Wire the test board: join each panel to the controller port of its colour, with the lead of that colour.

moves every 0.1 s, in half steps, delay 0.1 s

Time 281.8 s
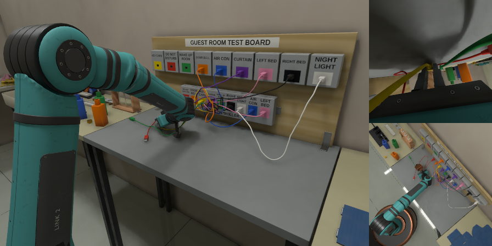C523 R463610499445556562425500434014

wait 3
R500496498
R500480498500504500500
R502458498500510500500
R502432498500522500500
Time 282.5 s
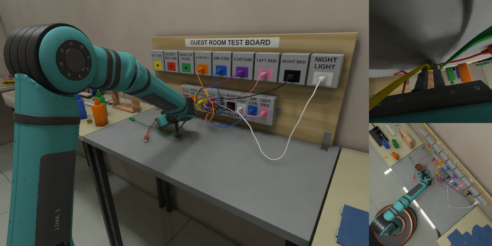C523 R464610500445556562425500434014

R504418499498532498500
R507410497498540498500
R509408496498544498500
R510408492500546498500
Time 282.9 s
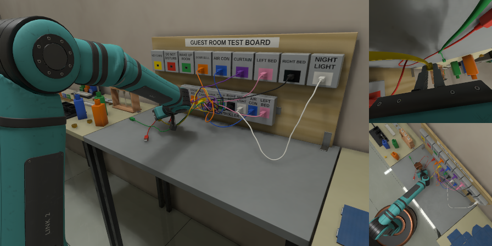C523 R464599500455557569416500446014

R511408488500546500500
R510410482500546500500
R511410476500546500500
R508412475500546498500
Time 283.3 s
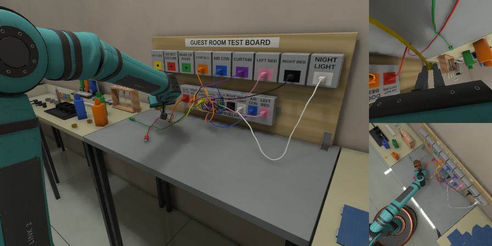C523 R466584498474558578405499469014

R501414478498546498500
R492420488498542498500
R488428497500538500500
R487444505500530500500
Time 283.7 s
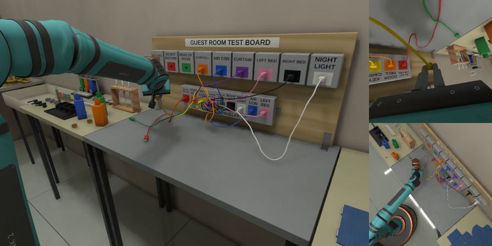C523 R467571495495559581400500494014

R489460506502522500500
R493476505
R496486501
R498492500500502500500
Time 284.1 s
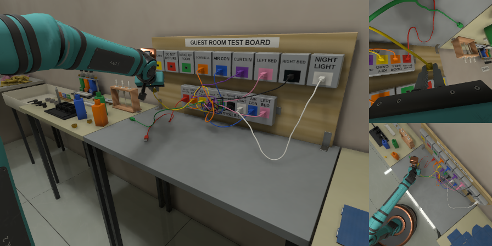C523 R465564496506558581400500508014

hold
hold
hold
hold
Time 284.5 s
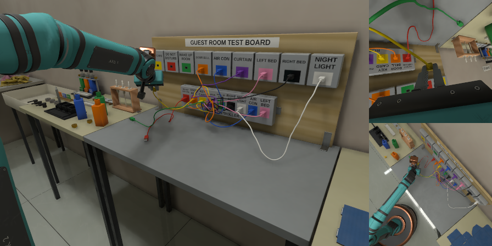C523 R465564497507558581400500509014

R498486500500504492500
R498474502498506481500
R496462509496510471500
R493454515496512464500
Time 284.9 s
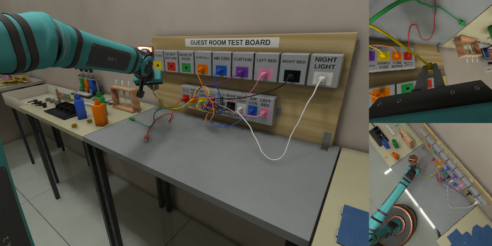C523 R465562497512559580401506511014

R491452523496514462500
R490454528495514460500
R488460536495516458500
R487464542493516456500
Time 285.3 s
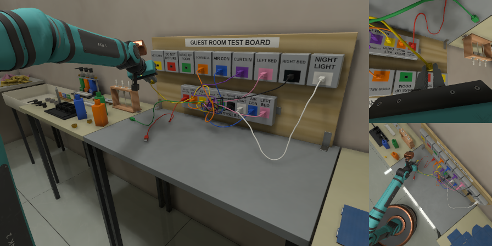C523 R463555501530557577405526517014

R485470548491516455500
R483474549490516453500
R483480551490516455500
R483484551490518455500
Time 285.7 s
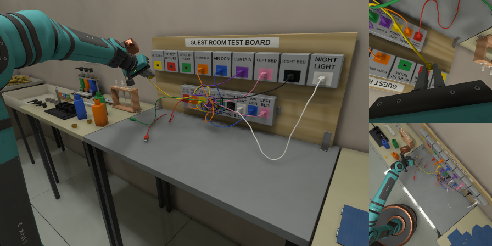C523 R461551509550551570416550523014

R483486551488518454500
R483490551486518454500
R483490551485516456500
R483492551485516456500
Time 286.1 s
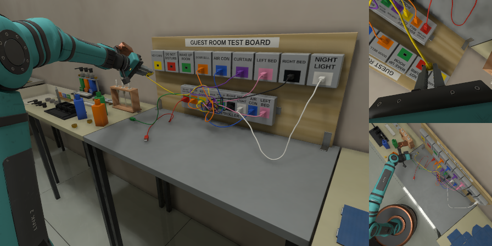C523 R458550519570540560437573525014

R483492551483516457500
R484492554481516457500
R488492555480518459500
R492492554480518459500
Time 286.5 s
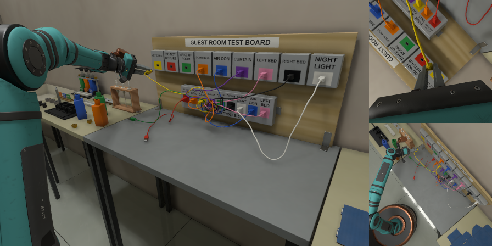C523 R455549528583528549458588521014

R494492554478518458500
R496492554478516458500
R500492555476516460500
R502490556476516460500
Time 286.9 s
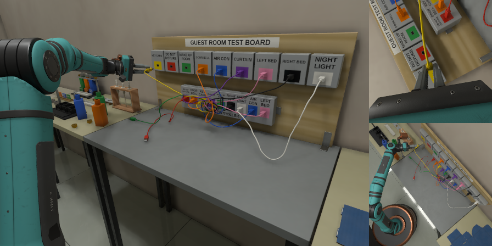C523 R455548536591515540478597514014

R506490555477516464500
R509492553482514471500
R509494545488510481500
R507494532492504488500
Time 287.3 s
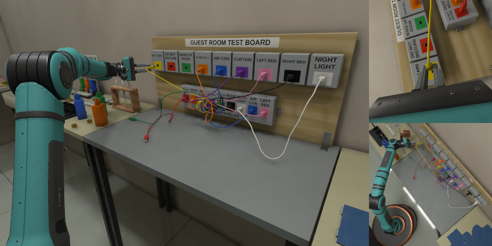C523 R456547546595502531497600503014

R504494519
R502494509
hold
hold
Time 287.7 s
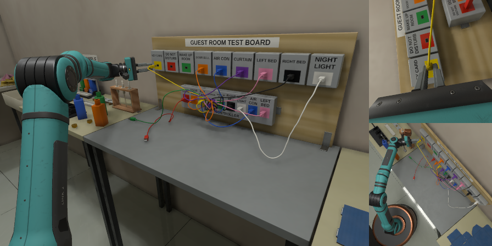C523 R457547549595499530501600500014

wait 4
R505496505
R512496513
R517498518
R517498518
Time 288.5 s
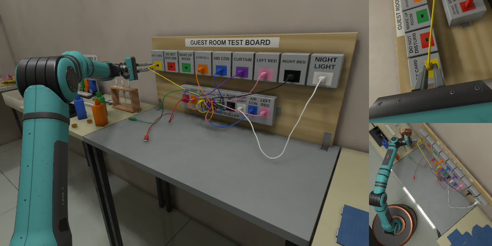C523 R458547550595499530501600500014

R513498515
R508496510502500500500
hold
hold
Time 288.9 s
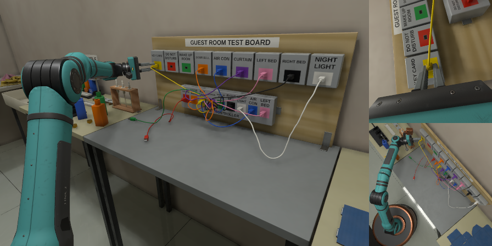C523 R460547553596499530501600500014

hold
hold
R503494505
R508494508
R512494513
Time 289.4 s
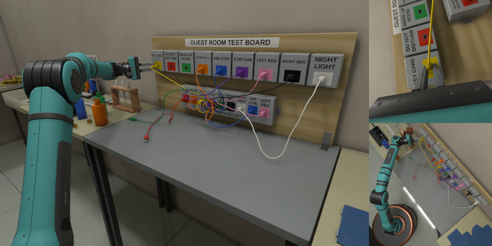C523 R461547554596500529500600501014

R513494515
R513494515500496498500
hold
R508496510
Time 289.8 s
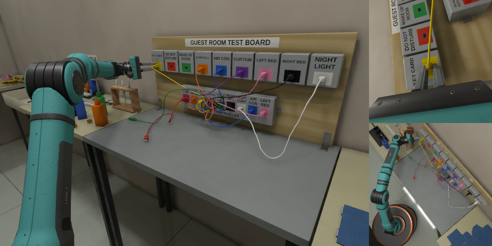C523 R461547555596500529500600501014

hold
hold
R502496502500498498500
R497496495
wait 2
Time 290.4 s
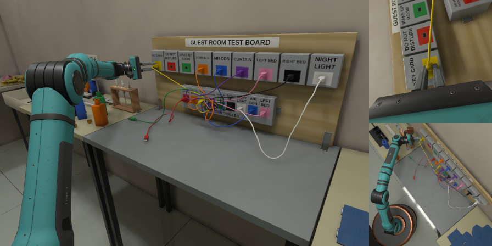C523 R462547555596499529501600500014

hold
R499496496500500500513
hold
hold
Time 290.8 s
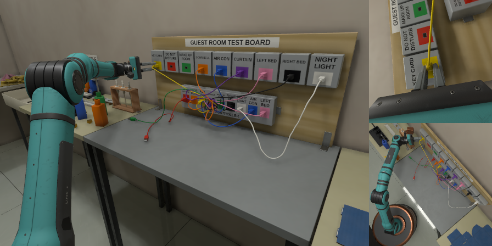C523 R462547555596499530501600500024

R499494496
hold
hold
hold
R475496490
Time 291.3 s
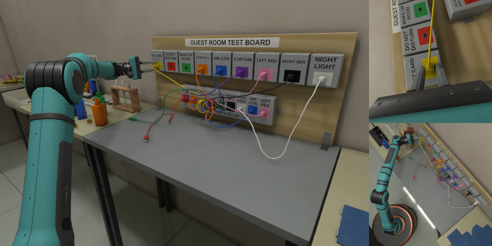C523 R461547555596499529501600500027

R453496481502500500500
R430498456503498503500
R424498434505494507500
R433500430507486514500
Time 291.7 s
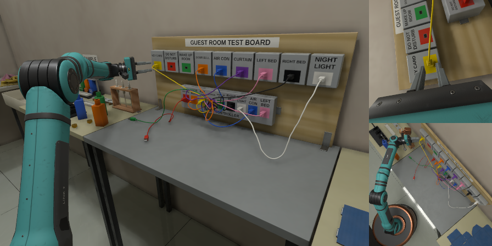C523 R454548551595500530500600501027

R446502439511476523500
R459504452514470530500
R464506459515466534506
R468504460515466536500
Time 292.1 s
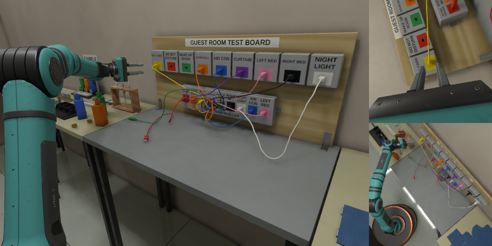C523 R445548541589510545485599507033

R468506460513466536500
R468506458510466537500
R469506456508466537500
R467506456506464538500
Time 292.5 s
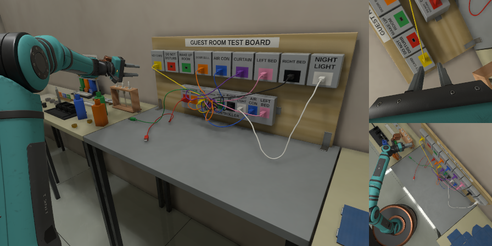C523 R440550536577522560467594509033

R467506456504464538500
R467506456504464540500
R467506454502466539500
R465508453500466539500
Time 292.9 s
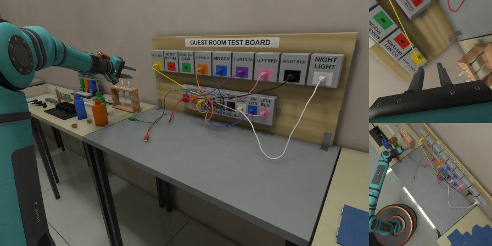C523 R435551529558534574447584503033

R463508455498466538500
R461510455495466540500
R460508456493466539500
R464512459492468535500
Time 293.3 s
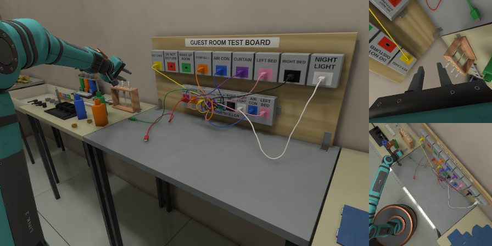C523 R428554521531547582428569488033

R467510462491470533500
R473516465491472531500
R476520470490474528500
R479526475490474528500
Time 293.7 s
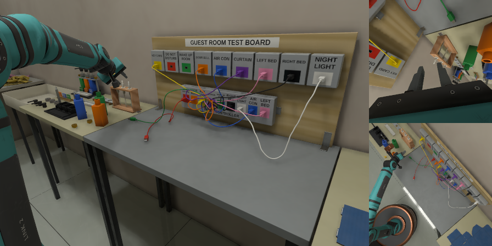C523 R424556516512554583421556474033

R483534482488474528500
R487540487485472531500
R492546492482470533500
R493548496481466533500
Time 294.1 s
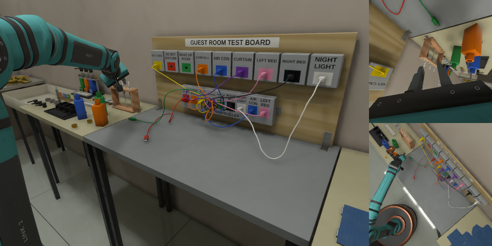C523 R422564513488562578418538457033

R496548501479466532500
R499546504477466532500
R503546507475466531500
R505548507473466529500
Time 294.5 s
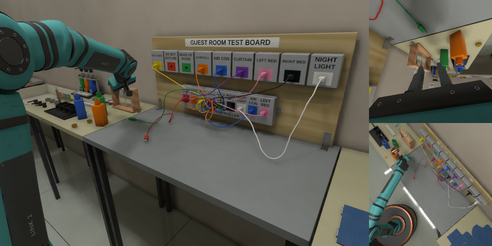C523 R422572514463566565423518438033

R515560516476472523500
R523576526482478518500
R533590538487486512500
R538596543
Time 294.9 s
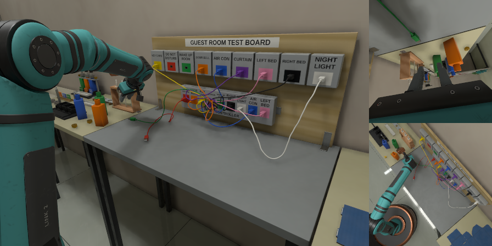C523 R424582517448568552431502428033

R536584541498498502500
R528560531
R517536518
R508516508
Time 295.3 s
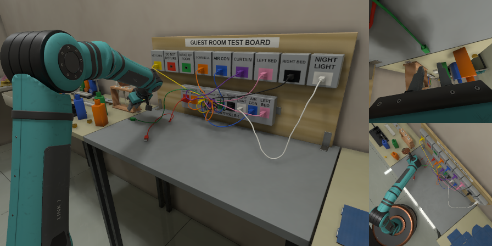C523 R430595524446568549432500426033

R503506503
R502500500
hold
R500498498
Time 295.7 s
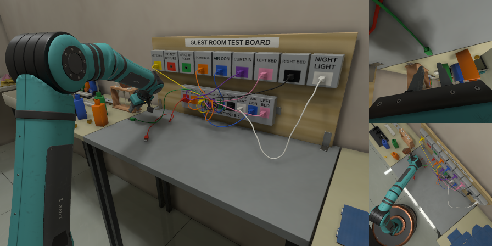C523 R430597525446568550432500426033

hold
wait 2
R489518506502496502500
R479540514505494505500
R473560519507492506500
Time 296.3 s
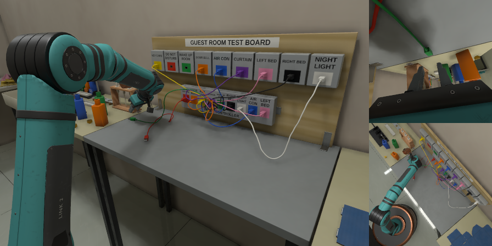C523 R430598525445568549433500426033

R475564519507494506500
R483552511
R489536504502498502500
R496520499
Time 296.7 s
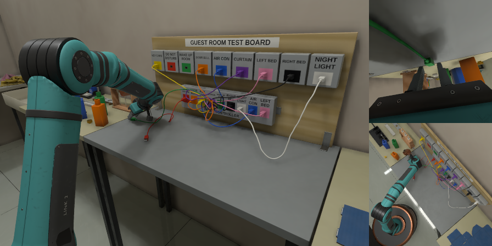C523 R426608529442564550435500424033

R498510498
hold
hold
hold
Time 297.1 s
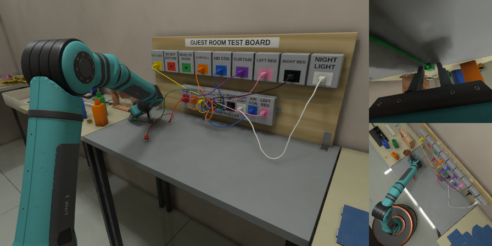C523 R426611528441564549436500424033

R498496498500500500467
hold
hold
hold
hold
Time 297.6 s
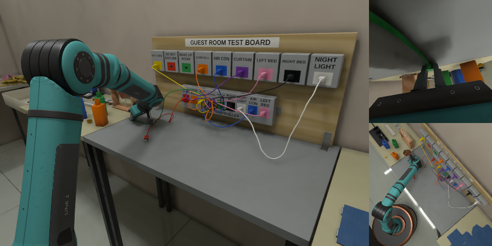C523 R426611528441564549436500424016

hold
hold
R500492498
R503474497500504500500
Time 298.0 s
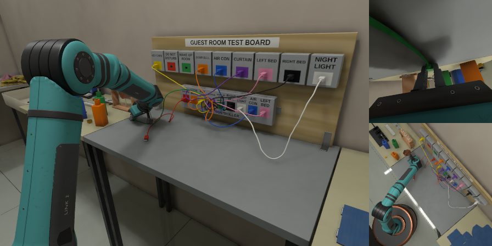C523 R426610528441564549436500424016

R506448493500512500500
R510418490500524500500
R515400487502536500500
R519388486502546500500
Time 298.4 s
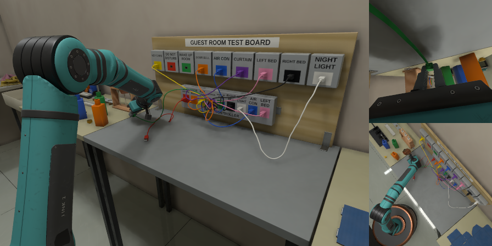C523 R427602528445564553430499429016

R524386483502550500500
R529386482500552498500
R535388479500552498500
R541390474502552498500
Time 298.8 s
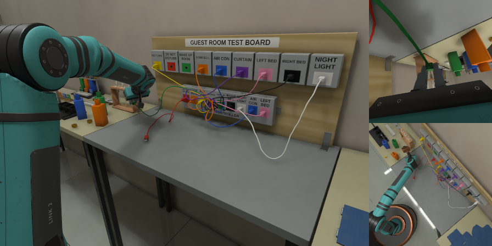C523 R431585525462564566413500451016

R548394470502552500500
R555398465502552500500
R562404460500552500500
R571412456500552498500
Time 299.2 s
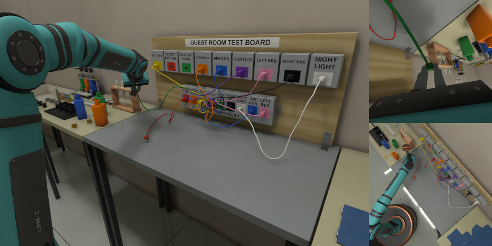C523 R439568521482564575403499478016

R580422452500554498500
R589432448500554498500
R595440449502554498500
R602446455500552498500
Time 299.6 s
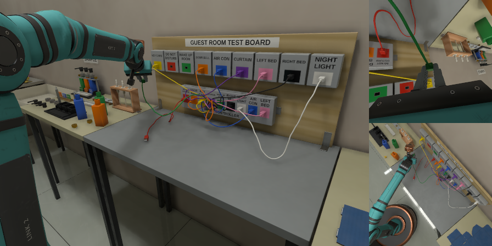C523 R452556514505564577400500507016

R608452466500552498500
R615460482500552500500
R617468497500554500500
R617478516500554498500
